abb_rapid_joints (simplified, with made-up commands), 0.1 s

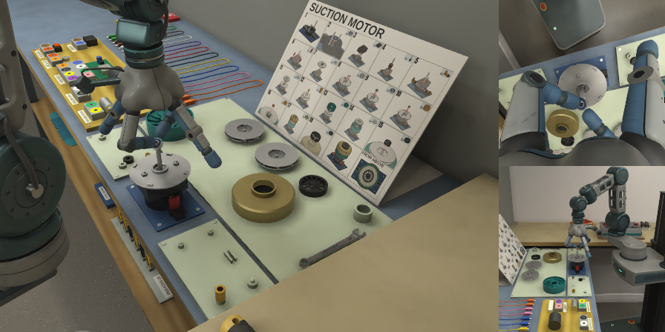R joints 74 -93 -2 126 1 56 1, 375 -68 919, 0 -1 -100, 95 31 0, 12, tips 0 -17 127, 116 0 145, 0 14 125, -116 0 145. Torso joints 538. Base. Camera 22 -642 1349, 58 57 -58, 71 -71 1
MoveAbsJ [73.8,-93.3,-1.6,126.1,0.8,55.8,0.7], v10, fine, tool0;
g_MoveTo 12.3;
Set_thumb [0.0,-16.9,127.2];
Set_index [116.5,0.0,144.8];
Set_middle [0.0,14.4,124.6];
Set_ring [-116.2,0.0,145.0];
Set_torso [538.0];
Set_base [0.0,0.0,0.0];

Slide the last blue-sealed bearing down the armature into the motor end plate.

MoveAbsJ [73.8,-93.3,-1.5,126.0,0.8,55.7,0.7], v10, fine, tool0;
g_MoveTo 33.3;
Set_thumb [0.0,-24.9,127.2];
Set_index [123.5,0.0,138.8];
Set_middle [0.0,27.4,127.6];
Set_ring [-123.8,0.0,137.5];
